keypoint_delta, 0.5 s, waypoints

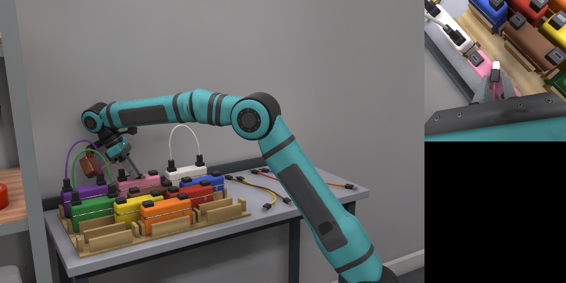R -277 536 1538, 49 87 -2, -4 0 -100, 26. Base. Camera 645, -1 27 96, 100 3 0

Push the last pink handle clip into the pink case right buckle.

R500500500498501474501501525 B500500500
